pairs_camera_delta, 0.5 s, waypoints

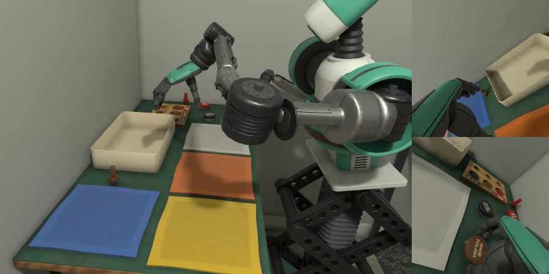R 148 -92 1404, -3 90 44, -94 -17 28, 60, tips 15 10 124, 24 84 125, 7 85 125, -10 40 63, -22 40 57. L -78 -93 900, -4 90 44, 100 5 0, 96, tips 15 12 123, 21 -106 124, 4 -106 125, -13 -107 122, -28 -104 102. Base. Camera 557, 4 -90 -44

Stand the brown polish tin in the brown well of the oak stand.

R: position x=-1 y=+4 z=+2 grip=-1 thumb thumb_x=+0 thumb_y=+0 thumb_z=+0 index index_x=+0 index_y=+0 index_z=+0 middle middle_x=+0 middle_y=+0 middle_z=+0 ring ring_x=+0 ring_y=+0 ring_z=+3 little little_x=+0 little_y=-1 little_z=+2 | L: position x=+0 y=+0 z=+0 | base forward=+0 left=+0 turn_left=+0.0
